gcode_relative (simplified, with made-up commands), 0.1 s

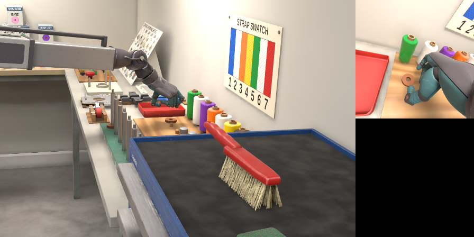R 882 256 64, 11 27 -96, 93 -37 0, 29, tips 16 15 107, 16 81 108, 6 36 87, -8 31 78, -18 32 70. Base. Camera 404 -1589 589, 26 92 -28, 96 -26 4

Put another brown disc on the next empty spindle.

G91 G1 X3.7 Y1.3 Z-7.4 A-0.1 B0.1 C0.6 S28.9
